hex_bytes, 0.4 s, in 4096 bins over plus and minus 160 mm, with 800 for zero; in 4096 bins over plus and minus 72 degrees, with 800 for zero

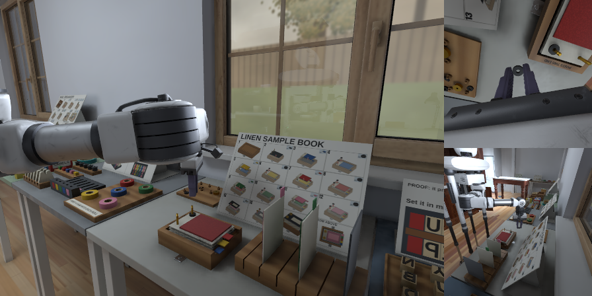R -94 295 718, 0 100 1, -10 1 -100, 19. Base. Camera 392, 0 21 98, 100 1 0

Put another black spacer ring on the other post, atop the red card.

7E1B9B7AA8058089BCDE8800800800
